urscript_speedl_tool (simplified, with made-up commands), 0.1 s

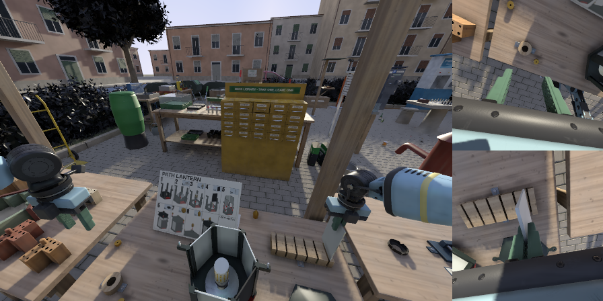R 410 511 363, 1 100 0, 98 -2 -20, 3. L -415 383 280, 0 100 1, 100 0 -8, 50. Base. Camera 1434, 0 47 88, 100 0 0

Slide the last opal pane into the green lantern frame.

right: speedl(in_tool([-0.049, -0.175, -0.193, 0.01, -0.02, -0.19]), a=5)
right: rq_move(255)
left: speedl(in_tool([0.000, 0.000, 0.000, 0.00, 0.00, 0.00]), a=5)
left: rq_move(138)
set_base([0.000, 0.000, 0.00])
